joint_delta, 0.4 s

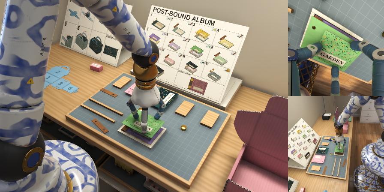R joints -7 24 -18 123 12 34 71, 437 -54 86, 1 -1 -100, -1 -100 1, 64, tips 0 -38 146, 36 19 146, -36 18 147. Torso joints 530. Base. Camera -47 -367 658, 65 43 -63, 55 -83 0

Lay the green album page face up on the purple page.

R499506504507505487500485t500502499i491497498m509497498
